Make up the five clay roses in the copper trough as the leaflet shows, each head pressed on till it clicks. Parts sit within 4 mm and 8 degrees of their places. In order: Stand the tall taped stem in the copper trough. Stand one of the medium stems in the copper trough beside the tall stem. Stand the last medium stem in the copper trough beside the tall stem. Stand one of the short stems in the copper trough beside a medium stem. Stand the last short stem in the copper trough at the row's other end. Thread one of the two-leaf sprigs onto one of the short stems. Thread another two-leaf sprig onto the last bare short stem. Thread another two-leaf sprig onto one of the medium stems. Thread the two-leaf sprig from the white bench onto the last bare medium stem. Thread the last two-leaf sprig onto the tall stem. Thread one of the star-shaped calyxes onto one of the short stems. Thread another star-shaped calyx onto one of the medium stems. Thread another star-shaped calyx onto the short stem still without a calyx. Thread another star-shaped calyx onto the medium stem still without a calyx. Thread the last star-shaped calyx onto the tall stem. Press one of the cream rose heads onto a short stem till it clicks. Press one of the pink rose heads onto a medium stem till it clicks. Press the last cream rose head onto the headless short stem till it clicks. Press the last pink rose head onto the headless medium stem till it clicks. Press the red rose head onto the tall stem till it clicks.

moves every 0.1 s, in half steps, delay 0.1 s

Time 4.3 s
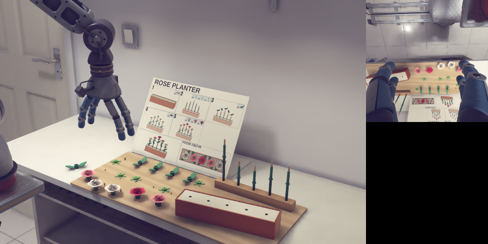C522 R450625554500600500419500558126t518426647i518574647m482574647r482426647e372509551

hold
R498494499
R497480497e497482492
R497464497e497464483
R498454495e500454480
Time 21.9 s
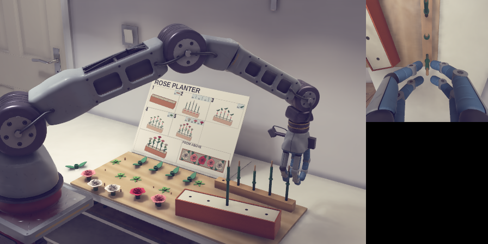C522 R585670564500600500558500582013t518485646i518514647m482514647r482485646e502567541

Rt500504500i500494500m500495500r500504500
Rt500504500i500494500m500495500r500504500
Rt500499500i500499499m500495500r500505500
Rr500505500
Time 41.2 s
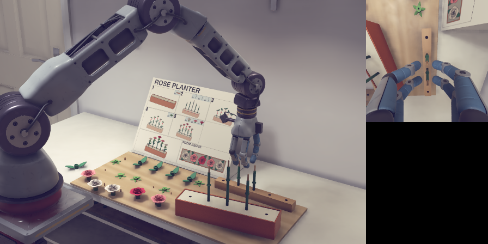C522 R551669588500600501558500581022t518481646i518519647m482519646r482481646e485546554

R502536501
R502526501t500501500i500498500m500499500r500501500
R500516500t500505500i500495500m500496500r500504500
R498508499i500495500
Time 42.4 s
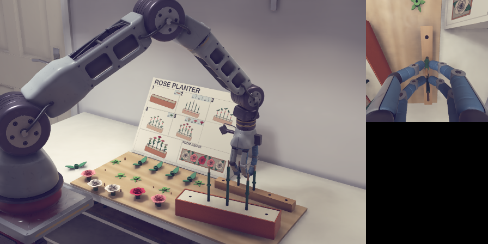C522 R551678588500600501558499581007t518488647i518511647m482509647r482491646e488551556

Rt500502500i500498500m500499500r500501500
R502492501t500507497i500491496m500492496r500508496
R500480500t500502500i500499500m500497500r500502500
R500460500t500502499i500498499m500497499r500503499
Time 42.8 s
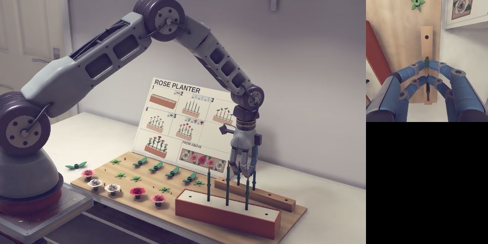C522 R551677588500600501558499581004t518490646i518510646m482506647r482493646e488551556

R498442499t500507497i500490496m500489495r500510495
R490432493t500512494i500483492m500482490r500518491
R478430486500498500500t500513494i500481491m500480489r500520490
R453442468499494502500r500519490
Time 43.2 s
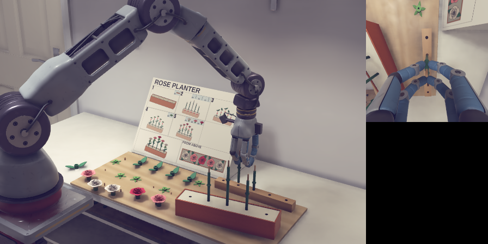C522 R550667588500600501558499581002t518491646i518509646m482505646r482494646e484544554

R431456453499490502500
R415464441500488500500
R409466439500488500500
R408466436499488502500
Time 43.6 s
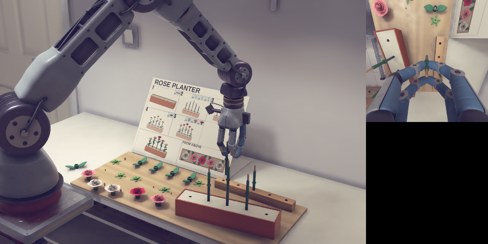C522 R540658581500600501554499584002t518491646i518509646m482505646r482494646e474530548

R413472441499488502500
R423488447499490502500
R436512458499492502500
R459536470
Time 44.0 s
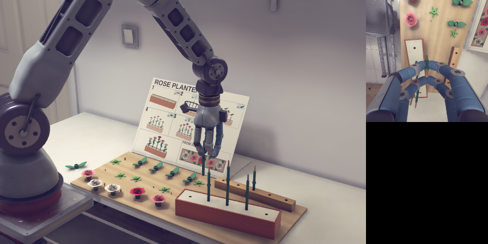C522 R520651567500600501546499589001t518491646i518509646m482505646r482494646e462518540

R475548482500498500500
R490542493
R496526498
R500512500
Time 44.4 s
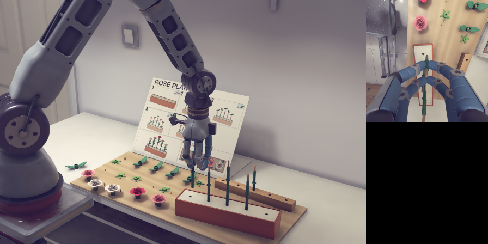C522 R513659563500600501544499590001t518491646i518509646m482505646r482494646e463519540

hold
hold
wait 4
R499502497498498499500
R496506494
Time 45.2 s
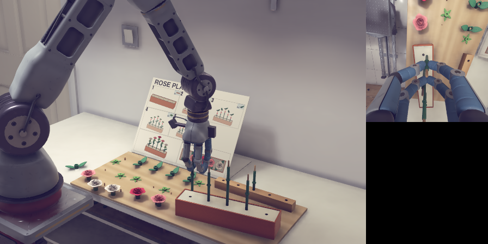C522 R513661563500600501544499590001t518491646i518509646m482505646r482494646e464520540

R493508492498500499500
R493510490
R494510493
R496510494
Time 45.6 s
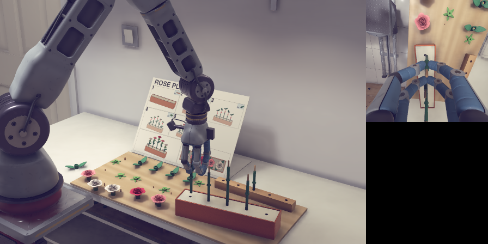C522 R512662561500600500544500590001t518491646i518509646m482505646r482494646e464520540

R497510497
R500512496
R501514498
R500516500
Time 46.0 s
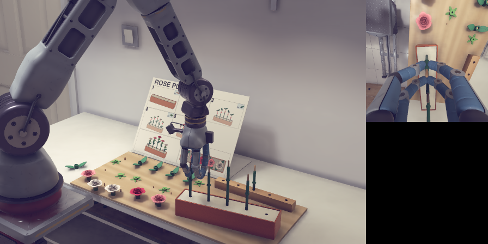C522 R512664560500600500544500590001t518491646i518509646m482505646r482494646e465521540

R499520502
R500524500
R500524500
R502522501
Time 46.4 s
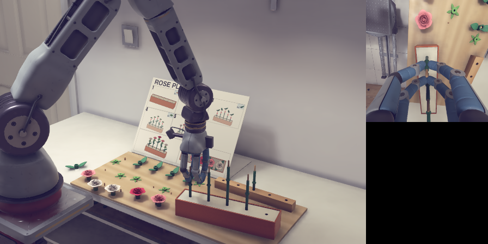C522 R512668560500600500544500590001t518491646i518509646m482505646r482494646e468523542

R500518500
R500512500
R500506500
hold
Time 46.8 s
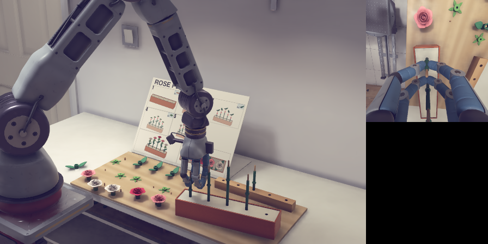C522 R512672560500600500544500590001t518491646i518509646m482505646r482494646e470525543

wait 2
Rt500506498i500491496m500490496r500510496
Rt500501500i500499500m500499500r500501500
Rt500499500i500501500m500501500r500499500
hold
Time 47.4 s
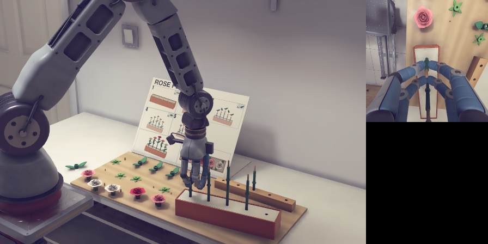C522 R512672560500600500544500590003t518490646i518509646m482506647r482494646e471525543

Rt500499499i500501499m500500499r500500499
Ri500501500m500501500r500499500
Rt500495500i500505500m500504500r500495500
R500496500t500491501i500508501m500511500r500490500
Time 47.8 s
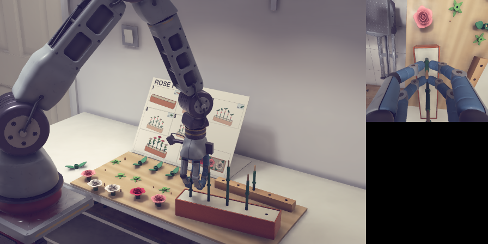C522 R512672560500600500544500590006t518489646i518511646m482507647r482492646e471526543

R500484500t500493501m500511500
R500466500r500493500
R500438500
R502418501
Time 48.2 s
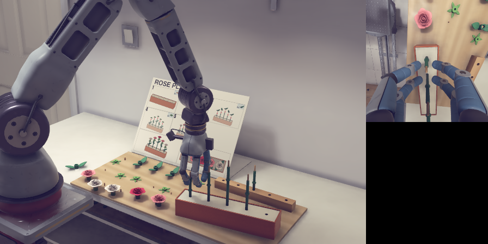C522 R512668560500600500544500590021t518481647i518519647m482518647r482482646e469524542

R513414506500502500500
R528430511500504500500
R552460521499506502500
R573486529499506502500
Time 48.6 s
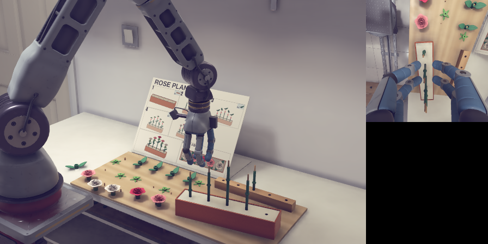C522 R516652562501600500545500589022t518481647i518519647m482519647r482481646e460516538

R591512537500508500500
R597524538500508500500
R603532540500508500500
R603532540500510500500
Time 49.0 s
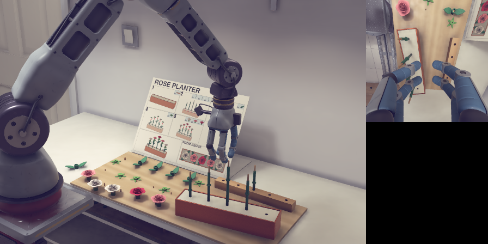C522 R534655569500600499550501587022t518481647i518519647m482519647r482481646e469524542

R601530539501510498500
R596530539501508498500
R582526533501506498500
R564520524501506498500
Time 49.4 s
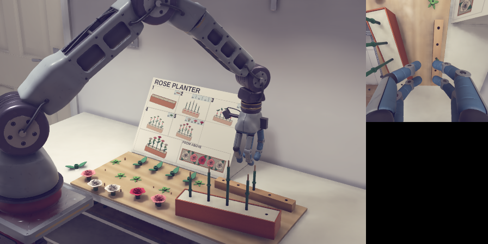C522 R554661577500600499555501583022t518481647i518519647m482519647r482481646e483539547

R539512516
R524506511
R511504505
hold
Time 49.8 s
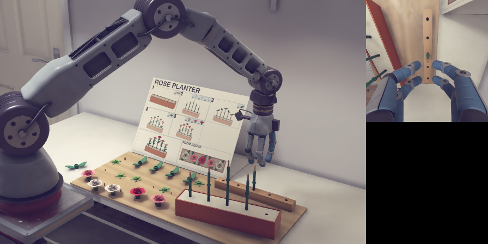C522 R562663580500600500557500582022t518481647i518519647m482519647r482481646e489548549

hold
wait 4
R500508500
R500518500502502501500
R500534500
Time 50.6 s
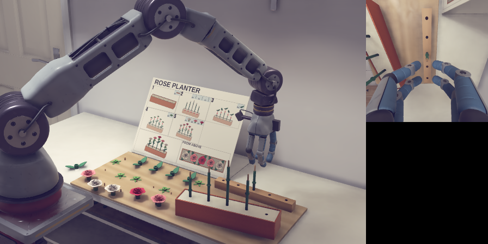C522 R562663580500600500557500582022t518481647i518519647m482519647r482481646e489548549

R498544499
R498548499
R500542500
R500534500
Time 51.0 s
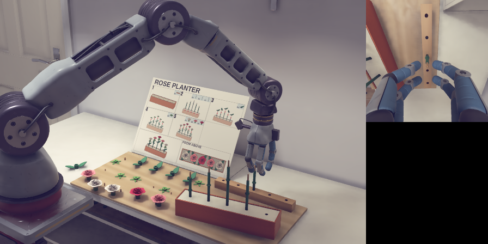C522 R562672580500600501558500582022t518481647i518519647m482519647r482481646e491553550

R500526500t500502500i500498500m500498500r500501500
R500516500t500505500i500495500m500495500r500504500
R500510500t500505500m500495500
Rt500505500i500495500m500495500r500504500
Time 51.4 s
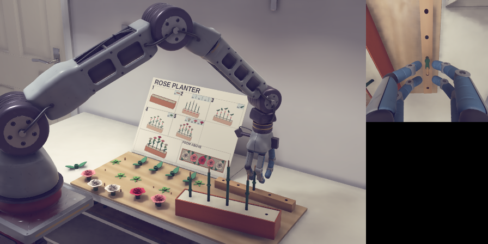C522 R562677580500600501558500582018t518483647i518517647m482517647r482482646e493556551

R500502500500502500500t500505500i500495500m500495500r500504500
Rt500505500i500495500m500495500r500504500
Rt500505500i500495500m500495500r500504500
Rt500500499i500499500m500494500r500504500
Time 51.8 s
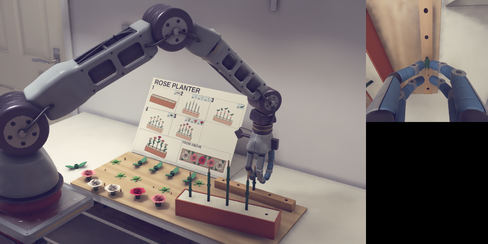C522 R562678580500600501558500581007t518489647i518512647m482512647r482486646e493556551

Rt500499499m500494499r500504500
Rr500504500
Rm500498500r500505500
R500498500i500498499m500499500r500503500
